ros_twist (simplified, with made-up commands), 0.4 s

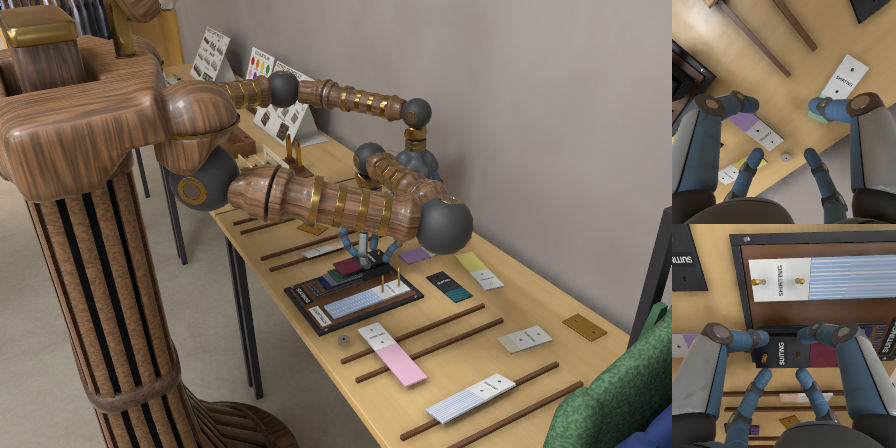R 542 -94 74, 0 3 -100, -66 75 2, 66, tips 0 -42 178, 43 -4 177, -3 43 178, -44 3 177. L 763 8 115, 0 0 -100, 4 100 0, 100, tips 0 60 178, 60 0 179, 0 -60 179, -60 0 179. Base. Camera -183 -1224 928, 42 76 -49, 86 -50 -4

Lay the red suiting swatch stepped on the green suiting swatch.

right_twist: {linear: {x: -0.001, y: 0.001, z: -0.028}, angular: {x: -0.10, y: 0.00, z: 0.00}}
right_gripper: {position: 0.051}
right_thumb: {thumb_x: 0.000, thumb_y: 0.000, thumb_z: 0.000}
right_index: {index_x: 0.000, index_y: 0.000, index_z: 0.000}
right_middle: {middle_x: 0.000, middle_y: 0.000, middle_z: 0.000}
right_ring: {ring_x: 0.000, ring_y: 0.000, ring_z: 0.000}
left_twist: {linear: {x: 0.000, y: 0.000, z: 0.000}, angular: {x: 0.00, y: 0.00, z: 0.00}}
left_gripper: {position: 0.100}
left_thumb: {thumb_x: 0.000, thumb_y: 0.000, thumb_z: 0.000}
left_index: {index_x: 0.000, index_y: 0.000, index_z: 0.000}
left_middle: {middle_x: 0.000, middle_y: 0.000, middle_z: 0.000}
left_ring: {ring_x: 0.000, ring_y: 0.000, ring_z: 0.000}
cmd_vel: {linear: {x: 0.000, y: 0.000}, angular: {z: 0.000}}
